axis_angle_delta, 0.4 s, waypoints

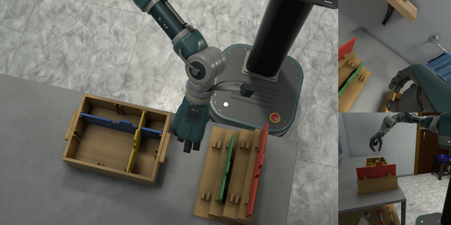R 541 -181 249, 1 1 -100, 100 -1 1, 20, tips 15 29 125, 24 64 125, 7 64 125, -10 40 66, -22 39 59. Base. Camera 853 -152 1319, -31 -10 -94, -29 96 0

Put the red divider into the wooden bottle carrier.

position: -0.1 9.1 -0.1; rotation: 0.00 0.00 1.00 47.3; thumb: 0.0 0.0 0.0; index: 0.0 0.0 0.0; middle: 0.0 0.0 0.0; ring: 0.0 -0.1 0.0; little: 0.0 0.0 0.0
base: 0.0 0.0 0.0
